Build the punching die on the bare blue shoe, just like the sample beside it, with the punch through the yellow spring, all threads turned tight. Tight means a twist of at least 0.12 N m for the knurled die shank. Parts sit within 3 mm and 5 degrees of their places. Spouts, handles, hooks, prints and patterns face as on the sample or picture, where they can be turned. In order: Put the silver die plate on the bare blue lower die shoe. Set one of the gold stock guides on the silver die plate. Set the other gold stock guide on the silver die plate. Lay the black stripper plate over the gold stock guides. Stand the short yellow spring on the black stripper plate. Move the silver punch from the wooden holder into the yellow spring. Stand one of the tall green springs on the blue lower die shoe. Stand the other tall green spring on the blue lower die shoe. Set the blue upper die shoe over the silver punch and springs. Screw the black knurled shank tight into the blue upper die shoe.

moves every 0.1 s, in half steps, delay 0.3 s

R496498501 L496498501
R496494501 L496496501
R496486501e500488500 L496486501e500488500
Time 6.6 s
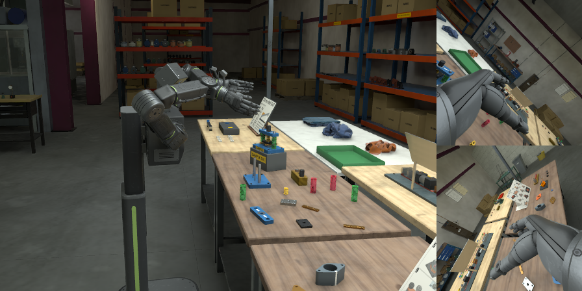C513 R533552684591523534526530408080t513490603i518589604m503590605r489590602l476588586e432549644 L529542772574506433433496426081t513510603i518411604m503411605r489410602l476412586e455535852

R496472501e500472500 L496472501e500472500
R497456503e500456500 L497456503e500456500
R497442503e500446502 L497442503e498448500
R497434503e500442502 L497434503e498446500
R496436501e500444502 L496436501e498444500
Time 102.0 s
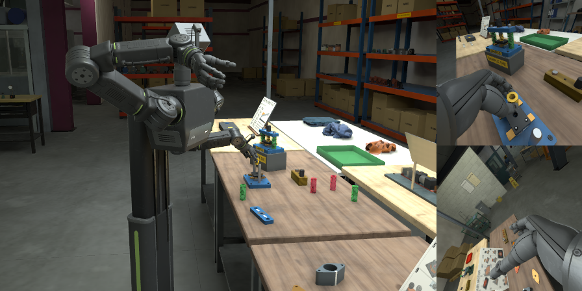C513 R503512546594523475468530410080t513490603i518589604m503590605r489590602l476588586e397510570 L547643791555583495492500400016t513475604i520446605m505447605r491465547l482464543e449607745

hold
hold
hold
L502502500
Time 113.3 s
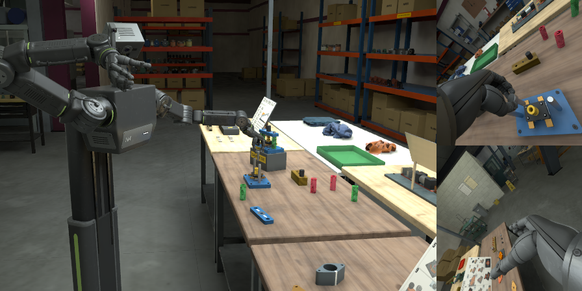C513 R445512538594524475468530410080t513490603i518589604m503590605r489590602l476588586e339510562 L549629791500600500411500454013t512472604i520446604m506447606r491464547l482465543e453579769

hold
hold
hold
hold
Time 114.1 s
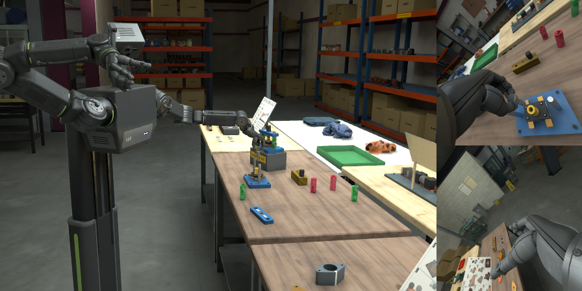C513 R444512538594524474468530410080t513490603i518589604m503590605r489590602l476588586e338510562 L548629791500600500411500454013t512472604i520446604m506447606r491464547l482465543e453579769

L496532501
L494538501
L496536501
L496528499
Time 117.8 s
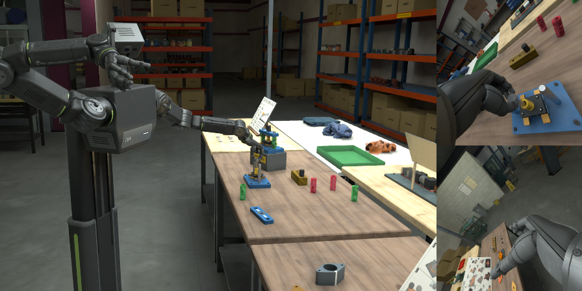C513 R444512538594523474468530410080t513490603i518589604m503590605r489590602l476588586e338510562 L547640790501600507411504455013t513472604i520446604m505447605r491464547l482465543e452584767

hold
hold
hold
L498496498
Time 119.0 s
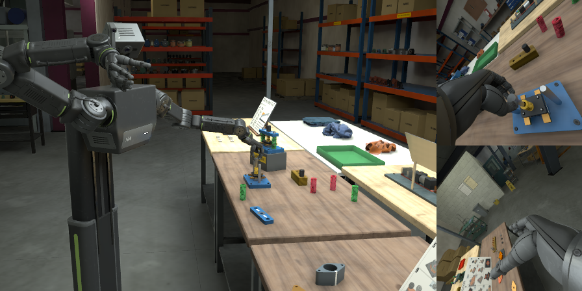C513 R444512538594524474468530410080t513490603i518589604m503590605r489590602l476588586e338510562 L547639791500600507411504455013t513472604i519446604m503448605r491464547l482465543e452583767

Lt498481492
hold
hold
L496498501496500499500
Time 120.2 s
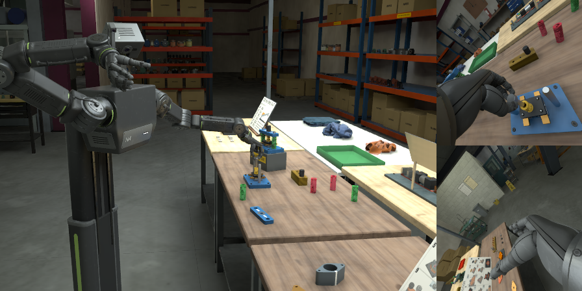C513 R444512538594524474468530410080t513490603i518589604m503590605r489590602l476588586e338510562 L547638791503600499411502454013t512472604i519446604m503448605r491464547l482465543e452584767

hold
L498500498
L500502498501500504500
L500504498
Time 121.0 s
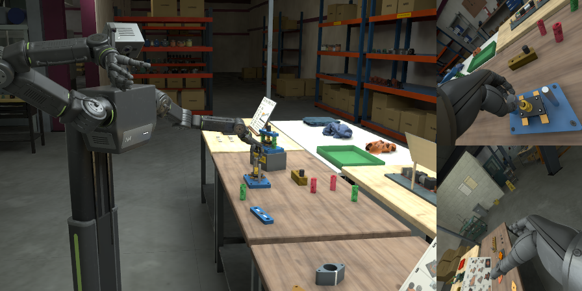C513 R444512538594524474468530410080t513490603i518589604m503590605r489590602l476588586e338510562 L547639791501600498411500454013t511473604i520447604m503448605r491464547l482465543e452583767

L498504498
L498506498
L498508498
L498510500
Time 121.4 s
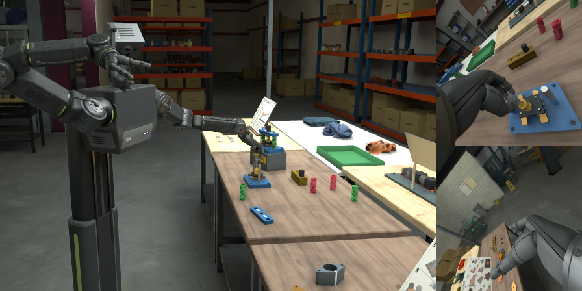C513 R444512538594524474468530410080t513490603i518589604m503590605r489590602l476588586e338510562 L547640791500600499411499454013t511473604i520447604m503448605r491464547l482465543e453583767

L498512498
L498512498
L500512498
L501512496
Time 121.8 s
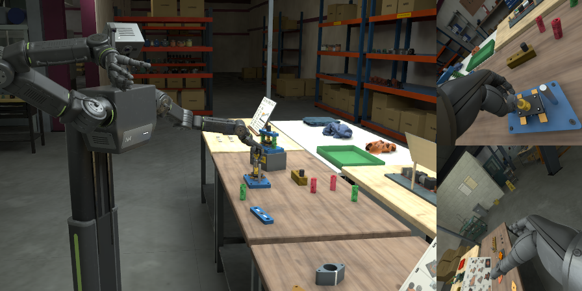C513 R444512538594524474468530410080t513490603i518589604m503590605r489590602l476588586e338510562 L547641791500600499411499454013t511473604i520447604m503448605r491464547l482465543e454584766

L501512496
L501512496
L499512496
L499512496t500480492i499505499m502516492
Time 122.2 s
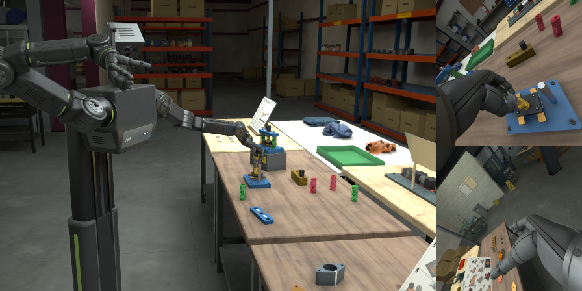C513 R444512538594524474468530410080t513490603i518589604m503590605r489590602l476588586e338510562 L547644791500600499411499454013t511473604i520447604m503448605r491464547l482465543e454585766

L500510498
L500512498
L498512498t502479492m498513494
L498512498
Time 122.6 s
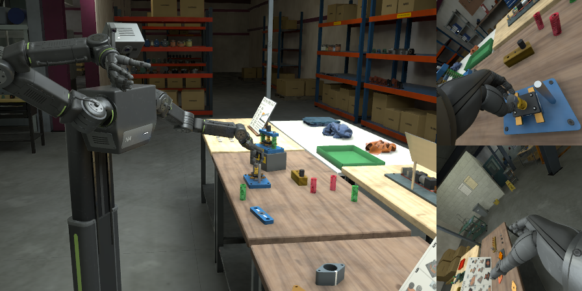C513 R444512538594524474468530410080t513490603i518589604m503590605r489590602l476588586e338510562 L547646790500600499411499454013t511473604i520447604m504447605r491464547l482465543e455586765

L498498498
Lt505479492i499504498m497515493
hold
hold
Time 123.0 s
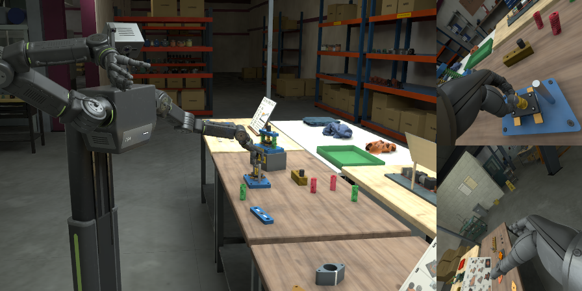C513 R444512538594523474468530410080t513490603i518589604m503590605r489590602l476588586e338510562 L547647790500600499411500454013t509473604i520448604m507447605r491464547l482465543e455587764

L498498500
hold
hold
L498494500
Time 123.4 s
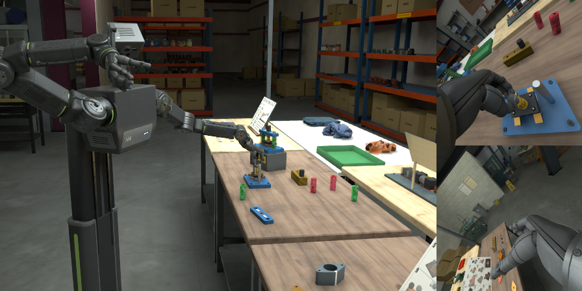C513 R444512538594524474468530410080t513490603i518589604m503590605r489590602l476588586e338510562 L547647790500600499411499454013t511473604i519447604m505448605r491464547l482465543e455587764

L498488500
L498480498
L498474498
L498470498
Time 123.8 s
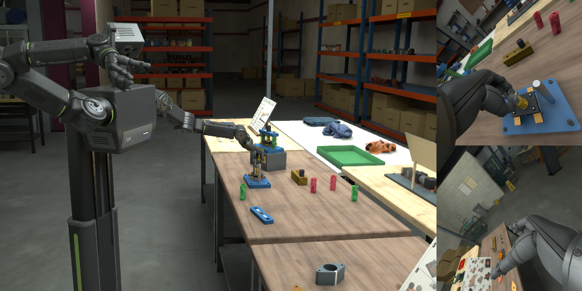C513 R444512538594524474468530410080t513490603i518589604m503590605r489590602l476588586e338510562 L547647790500600499411499454013t512473604i519446604m505448605r491464547l482465543e455587764

L498468498
L498468498
L500470498
L498476500
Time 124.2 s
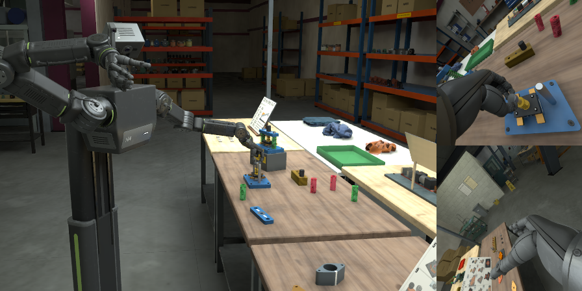C513 R444512538594524474468530410080t513490603i518589604m503590605r489590602l476588586e338510562 L547644790500600499411499454013t512473604i519446604m505448605r491464547l482465543e454585765

L500482500
hold
L498494498
hold
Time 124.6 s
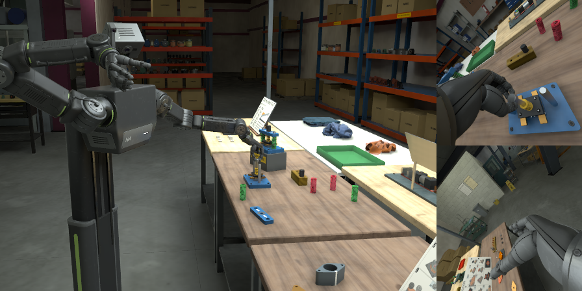C513 R444512538594524474468530410080t513490603i518589604m503590605r489590602l476588586e338510562 L547639790500600499411499454013t512473604i519446604m505448605r491464547l482465543e454584767

hold
hold
hold
L498500498504500499500
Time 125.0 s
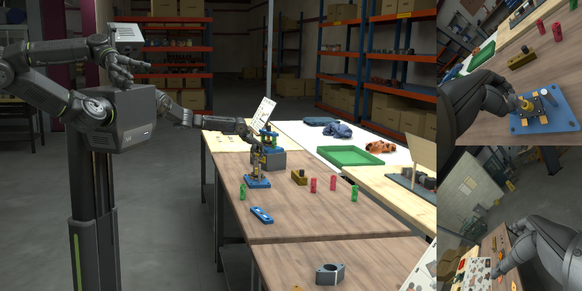C513 R444512538594524474468530410080t513490603i518589604m503590605r489590602l476588586e338510562 L547638790500600499411499454013t512473604i519446604m505448605r491464547l482465543e453583767

L497502497506500501500
L497504495506500501500
L499504494
L499504496502500500500
L500504498
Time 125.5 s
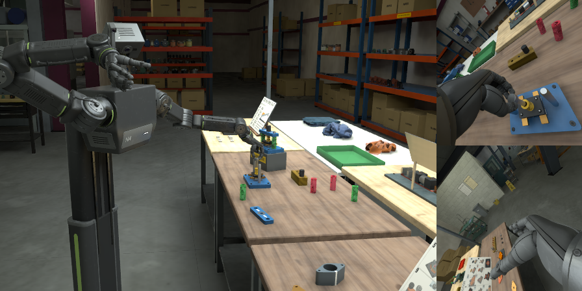C513 R444512538594524474468530410080t513490603i518589604m503590605r489590602l476588586e338510562 L547639790500600501411500454013t512473604i519446604m505448605r491464547l482465543e453583767

L498504498t503480493i498506498m500515493
L498506498
L498506498
L498510500
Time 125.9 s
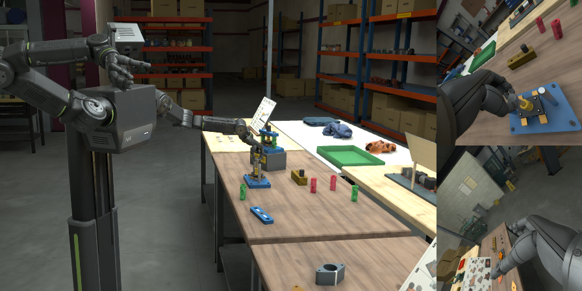C513 R444512538594524474468530410080t513490603i518589604m503590605r489590602l476588586e338510562 L547640790500600502411501454013t512473604i519446604m505448605r491464547l482465543e453584767

L498510500t502478492m497514494
L498512500
L498512498
L498512500t501479492i500507498m500514492
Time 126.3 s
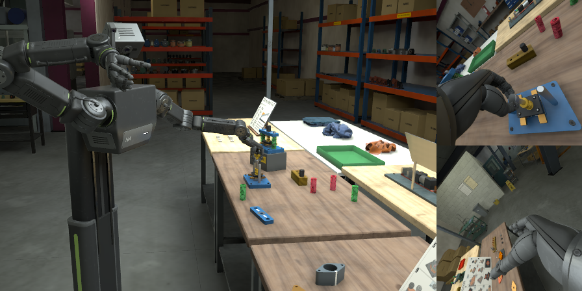C513 R444512538594524474468530410080t513490603i518589604m503590605r489590602l476588586e338510562 L547641790500600502411501454014t513474604i518446604m507448605r491464547l482465543e453584766

L498512500
L498512502t499480492m500514493
L498512502
L498512502
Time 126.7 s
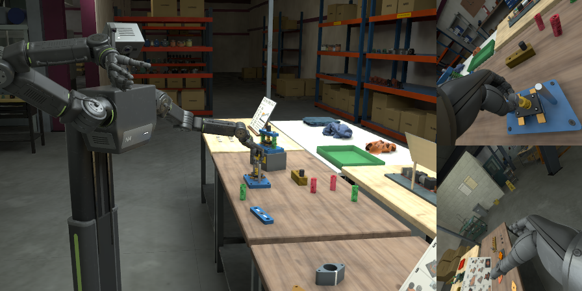C513 R444512538594524474468530410080t513490603i518589604m503590605r489590602l476588586e338510562 L547644790500600502411501454013t514473604i519445604m506449605r491464547l482465543e454585766

L498512500
L498512498
L498512498
L498512498
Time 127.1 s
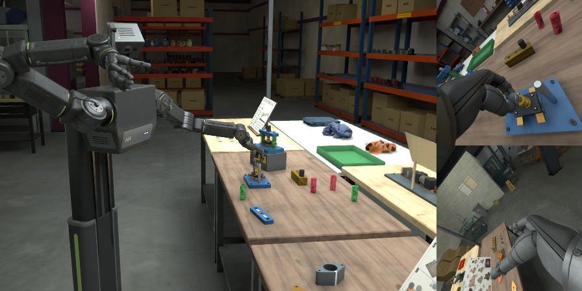C513 R444512538594524474468530410080t513490603i518589604m503590605r489590602l476588586e338510562 L547646791500600502411501454013t514473604i519445604m507448605r491464547l482465543e455586765

L498498498
hold
hold
hold
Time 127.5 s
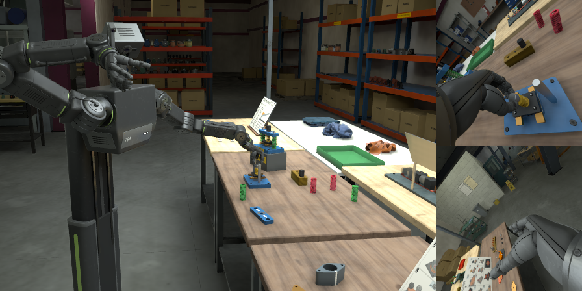C513 R444512538594523474468530410080t513490603i518589604m503590605r489590602l476588586e338510562 L547647791500600502411501454013t514473604i519445604m507448605r491464547l482465543e455587764

hold
hold
L498494498
L498490498
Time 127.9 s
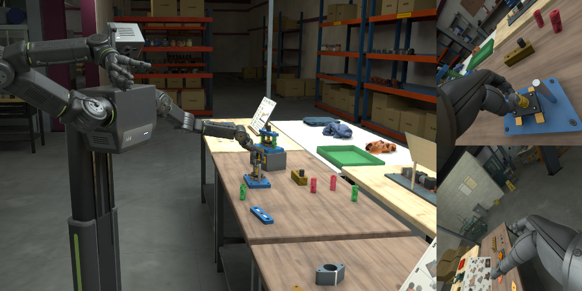C513 R444512538594524474468530410080t513490603i518589604m503590605r489590602l476588586e338510562 L547647791500600502411501454013t513473604i519445604m507448605r491464547l482465543e455587764

L498482500
L498476500
L498470500t499480492
L498466498
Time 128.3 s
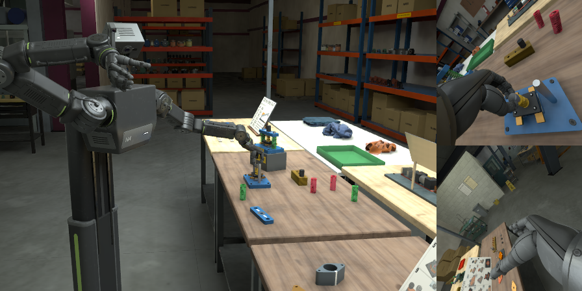C513 R444512538594524474468530410080t513490603i518589604m503590605r489590602l476588586e338510562 L547647791500600502411501454013t513473604i519445604m507448605r491464547l482465543e455587764

L500466498
L500468498
L498476498
L498482498
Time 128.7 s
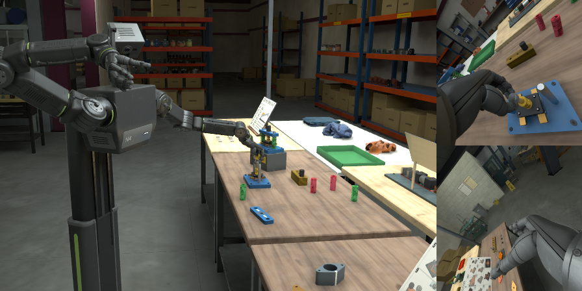C513 R444512538594524474468530410080t513490603i518589604m503590605r489590602l476588586e338510562 L547642791500600502411501454013t513473604i519446604m507448605r491464547l482465543e454585766

hold
hold
L498496500
hold
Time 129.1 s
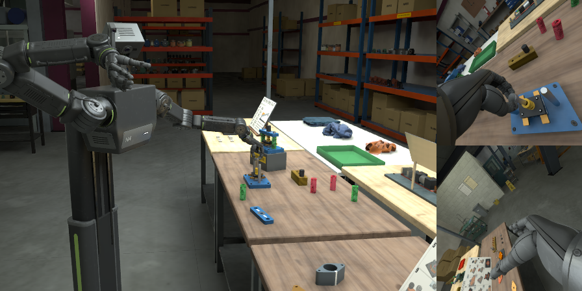C513 R444512538594524474468530410080t513490603i518589604m503590605r489590602l476588586e338510562 L547638791500600502411501454013t513473604i519446604m507448605r491464547l482465543e453584767

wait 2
L500498498502500502500
L499500496505500503500
L501500496505500505500
L501502496507500505500
L502504498505500505500
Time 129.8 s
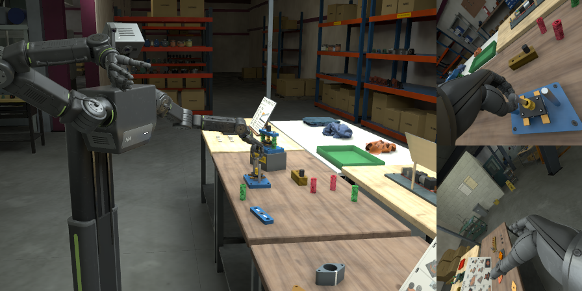C513 R444512538594524474468530410080t513490603i518589604m503590605r489590602l476588586e338510562 L547638791500600502411501454013t513473604i519446604m507448605r491464547l482465543e453583767

L500504498
L500506498
L498504498
L498506498
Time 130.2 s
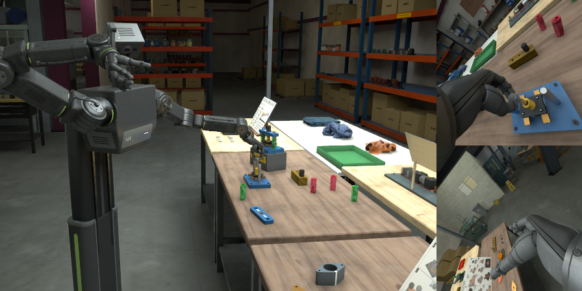C513 R444512538594524474468530410080t513490603i518589604m503590605r489590602l476588586e338510562 L548639790497600506411500454013t513473604i519446604m507448605r491464547l482465543e455583767

L498506498
L498508498i499506498m498515492
L498510498
L498512498
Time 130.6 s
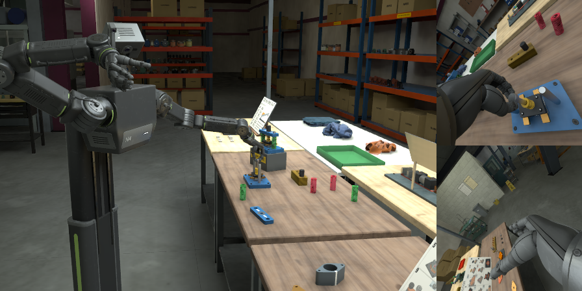C513 R444512538594524474468530410080t513490603i518589604m503590605r489590602l476588586e338510562 L548640790496600506411499454013t513473604i519446604m507448605r491464547l482465543e455583766

L498512498
L498512498
L498512500
L498510500
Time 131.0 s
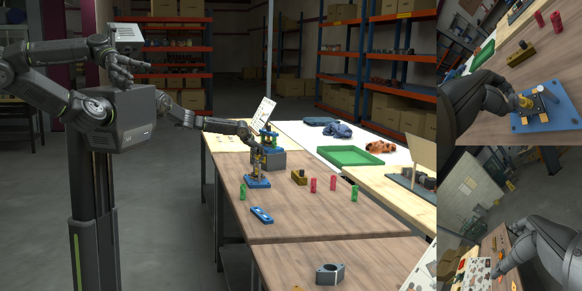C513 R444512538594524474468530410080t513490603i518589604m503590605r489590602l476588586e338510562 L548642790496600506411499454013t512473604i519446604m507448605r491464547l482465543e455584766

L497510503
L497508503
L497508503
L497506503
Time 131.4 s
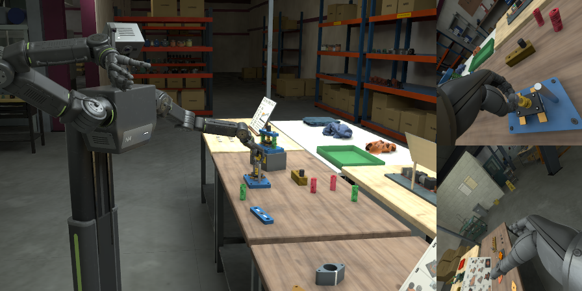C513 R444512538594524474468530410080t513490603i518589604m503590605r489590602l476588586e338510562 L548644790496600506411499454013t512473604i519446604m507448605r491464547l482465543e456585765

hold
hold
Lt502479492i500505499
hold
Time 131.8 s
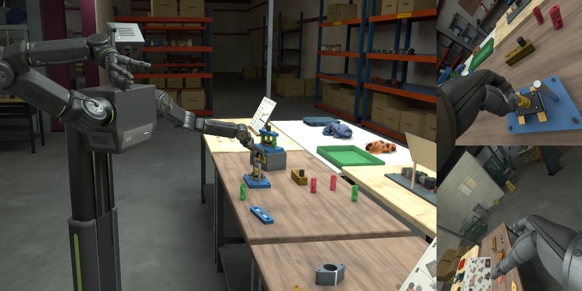C513 R444512538594524474468530410080t513490603i518589604m503590605r489590602l476588586e338510562 L547646791496600506411499454013t512473604i519446604m507448605r491464547l482465543e456586764

L498498498
hold
hold
hold
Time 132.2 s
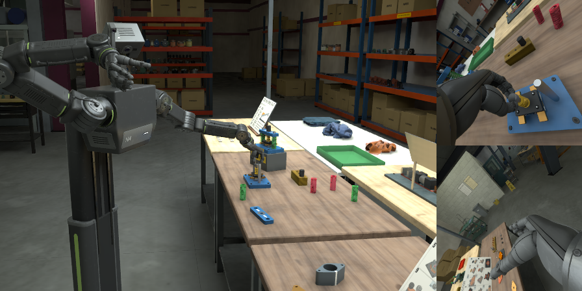C513 R444512538594524474468530410080t513490603i518589604m503590605r489590602l476588586e338510562 L547646791496600506411499454013t513473604i520446604m507448605r491464547l482465543e456586764

L498500500
L498502500
L498504498
L498506498
L498506498
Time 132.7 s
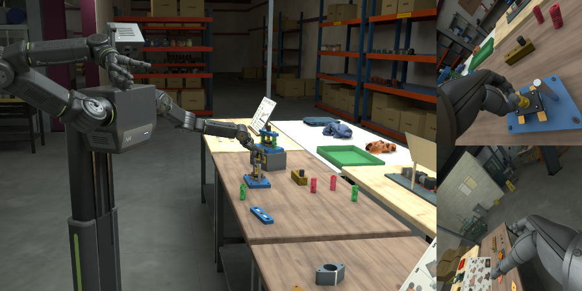C513 R444512538594524474468530410080t513490603i518589604m503590605r489590602l476588586e338510562 L547647791496600506411499454013t513473604i520446604m507448605r491464547l482465543e456586764

L498506498
L500506498
L500506498
L498504500
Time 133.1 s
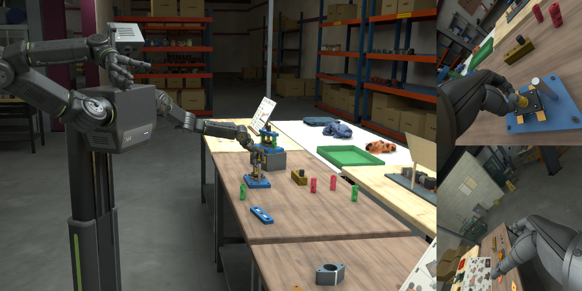C513 R444512538594524474468530410080t513490603i518589604m503590605r489590602l476588586e338510562 L547648791496600506411499454013t513473604i520446604m507448605r491464547l482465543e456587764

L498502500m497516491
hold
hold
Lt502481493m500514493
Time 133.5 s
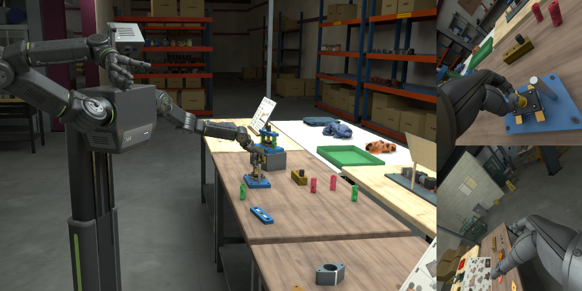C513 R444512538594524474468530410080t513490603i518589604m503590605r489590602l476588586e338510562 L547649791496600506411499454013t513473604i520446604m507448605r491464547l482465543e457587763

L498498498t501491497i499503499m500506497
Lt499500500i500501500m500499500
Lt499501500i500499500
L498494498t499501500i500498500m500498500
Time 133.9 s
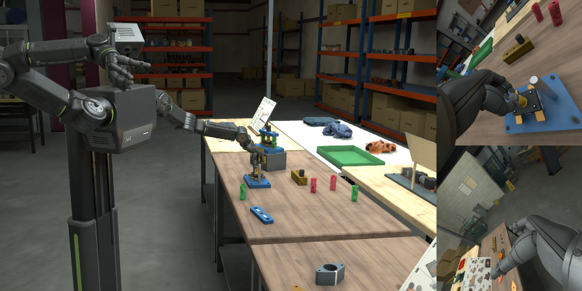C513 R444512538594524474468530410080t513490603i518589604m503590605r489590602l476588586e338510562 L547649791496600506411499454013t514473604i520445604m506450605r491464547l482465543e457587763

L498482500495496497500t499502500i500498500m500498500
L498462500490494494500t499503500i500497500m500496500
L496430501483488489500t499510500i500490501m500490500r500500502l500501502
L492406494476484485500t500512500i500488501m500487500r500500503l500501505
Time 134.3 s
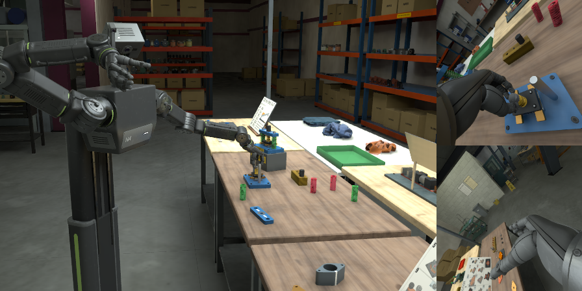C513 R444512538594524474468530410080t513490603i518589604m503590605r489590602l476588586e338510562 L547649791496600506411499454017t513475605i520443604m505447605r491464547l482465543e457587763

L484408475471478482500i500492501r500501503l501502504
L475430450469476478500i500498500r500502505l500500501
L462468420468476476500t500502500i500501500l501501502
L453502398468476476500r500501504
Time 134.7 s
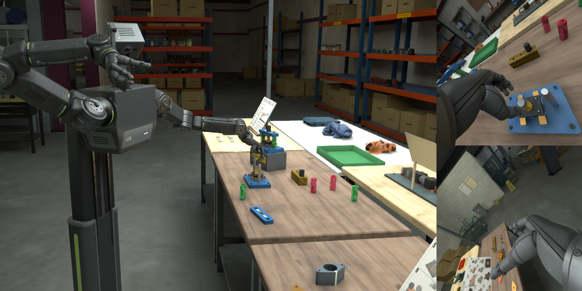C513 R444512538594524474468530410080t513490603i518589604m503590605r489590602l476588586e338510562 L547638791502600496415500448038t513485605i520433605m505436605r491464550l482466546e453585766

L445526381470476474500r500500502e412582462
L442536371470476474500l500500501e410588446
L442540368469476472500r500500501l500500501e409592430
L441540366469476470500e410596410
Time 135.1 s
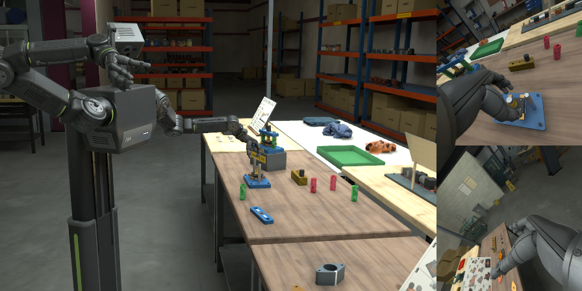C513 R444512538594524474468530410080t513490603i518589604m503590605r489590602l476588586e338510562 L541633777517596479423500437043t513488605i520433605m505433605r491466554l482468548e442591766

L443542363471476470500e412594391
L443542365473476469500e414588372
L450544376475478471500e420574364
L456546395479480472500e429554375
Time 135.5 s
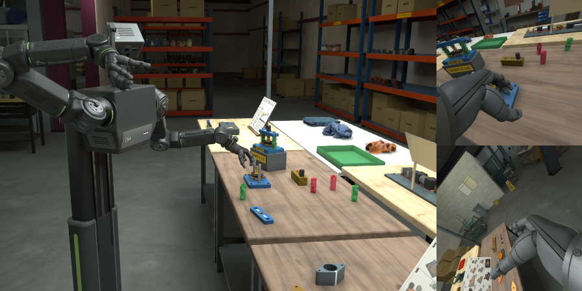C513 R444512538594524474468530410080t513490603i518589604m503590605r489590602l476588586e338510562 L532639755536587468433500426043t513488605i520433605m505433605r491466555l482468549e427606756

L469542425485484477500e447532409
L479536453488490484500e465514446
L491522477e482504475
L496512493497498497500e494500491
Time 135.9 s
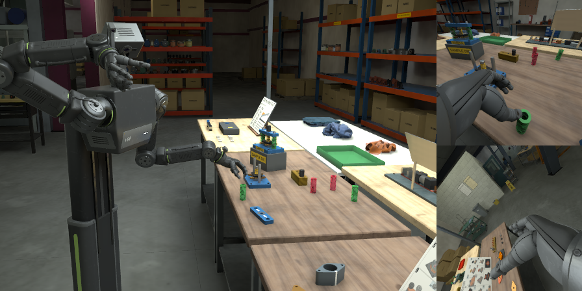C513 R444512538594524474468530410080t513490603i518589604m503590605r489590602l476588586e338510562 L524646735555575463443500418043t513488605i520433605m505433605r491466556l482468549e413619734

Le498500498
hold
hold
hold
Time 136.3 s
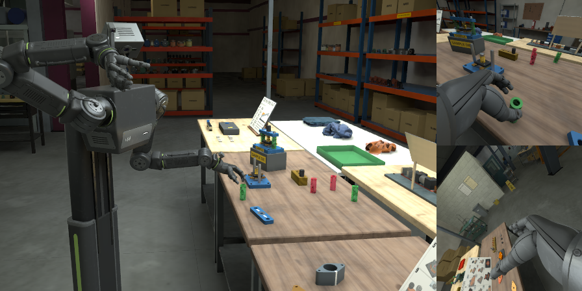C513 R444512538594523474468530410080t513490603i518589604m503590605r489590602l476588586e338510562 L523649731560570462446500416043t513488605i520433605m505433605r491466556l482468549e408621727

hold
hold
L502502502
hold
L500502502
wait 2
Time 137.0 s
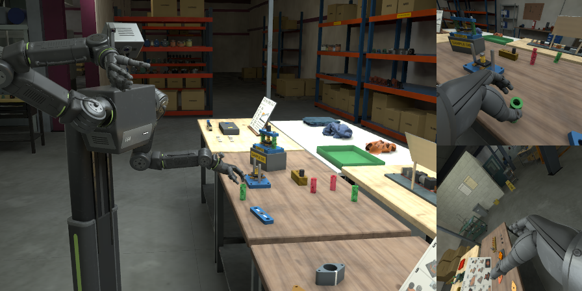C513 R444512538594523474468530410080t513490603i518589604m503590605r489590602l476588586e338510562 L523650731560571462446500416043t513488605i520433605m505433605r491466556l482468549e408621727

L502506500
L506514499e506498509
L509524496e512496516
L513530493e513496524
L511532495e515496519
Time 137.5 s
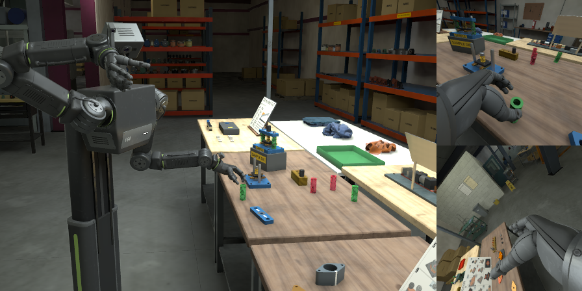C513 R444512538594523474468530410080t513490603i518589604m503590605r489590602l476588586e338510562 L523650731560571462446500416043t513488605i520433605m505433605r491466556l482468549e408621727

L509526496
L505514497500502502500
hold
L500500500
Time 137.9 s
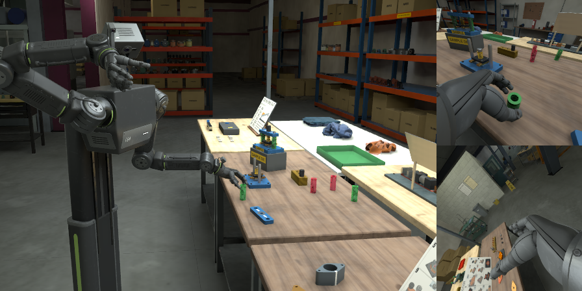C513 R444512538594523474468530410080t513490603i518589604m503590605r489590602l476588586e338510562 L525655730560570462446500416043t513488605i520433605m505433605r491466556l482468549e410621730

hold
hold
Lt500495500i500505500m501504500
hold
Lt500495500i500506500m500504500
